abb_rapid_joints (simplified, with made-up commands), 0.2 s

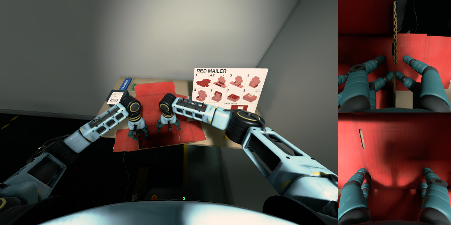R joints 64 8 -86 69 65 -81 -36, 483 6 14, 0 0 -100, -14 99 0, 112, tips 19 -66 131, 19 66 131, -19 66 131, -19 -66 131. L joints 39 34 -53 95 60 -102 -36, 420 165 28, -21 -3 -98, -14 99 0, 33, tips 19 25 131, 19 -25 131, -19 -7 126, -19 7 127. Torso joints 724. Base. Head 0 52. Camera 127 1 618, 61 0 -79, 0 -100 0
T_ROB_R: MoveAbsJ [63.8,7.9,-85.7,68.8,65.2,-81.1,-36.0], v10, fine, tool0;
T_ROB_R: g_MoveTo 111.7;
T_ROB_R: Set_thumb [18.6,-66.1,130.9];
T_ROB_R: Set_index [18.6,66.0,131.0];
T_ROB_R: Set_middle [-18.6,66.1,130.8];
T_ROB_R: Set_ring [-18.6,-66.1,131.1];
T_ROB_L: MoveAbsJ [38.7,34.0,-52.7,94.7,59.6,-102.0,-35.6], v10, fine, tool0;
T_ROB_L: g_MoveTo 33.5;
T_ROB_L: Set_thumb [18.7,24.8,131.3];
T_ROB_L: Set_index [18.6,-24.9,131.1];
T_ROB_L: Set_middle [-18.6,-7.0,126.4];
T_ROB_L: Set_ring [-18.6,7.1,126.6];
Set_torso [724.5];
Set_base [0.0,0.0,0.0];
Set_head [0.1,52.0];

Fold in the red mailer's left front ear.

T_ROB_R: MoveAbsJ [63.2,7.6,-86.0,67.8,65.0,-80.4,-36.4], v20, fine, tool0;
T_ROB_R: g_MoveTo 101.1;
T_ROB_R: Set_thumb [18.6,-62.4,132.9];
T_ROB_R: Set_index [18.6,59.4,133.4];
T_ROB_R: Set_middle [-18.6,62.8,132.8];
T_ROB_R: Set_ring [-18.6,-59.3,133.9];
T_ROB_L: MoveAbsJ [38.8,33.9,-52.8,94.5,59.7,-102.1,-35.7], v10, fine, tool0;
T_ROB_L: g_MoveTo 15.9;
T_ROB_L: Set_thumb [18.7,13.3,130.3];
T_ROB_L: Set_index [18.6,-15.4,129.6];
T_ROB_L: Set_middle [-18.6,3.4,120.7];
T_ROB_L: Set_ring [-18.6,-3.5,120.8];
Set_base [-0.1,0.0,0.0];
